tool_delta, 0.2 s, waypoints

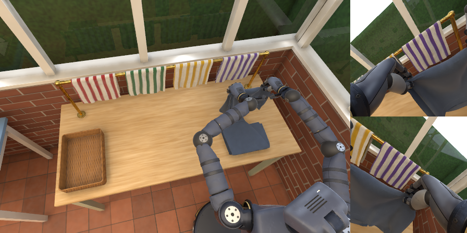R 582 960 772, -15 91 40, -17 -42 89, 2, tips 17 35 125, 22 51 126, 3 52 126, -13 48 122, -27 49 109. L 392 960 729, -3 90 43, 23 42 -88, 2, tips 14 -33 124, 21 -50 126, 1 -50 127, -13 -48 122, -27 -49 110. Base. Camera 1273, 3 87 50, 100 -3 0

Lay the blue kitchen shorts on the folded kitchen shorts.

R499469507500500500498t503537482i497476489m501489494r500500499l500501500 L498531507500500501498t506462481i497523489m504513493r500500499l500500500 B500500501
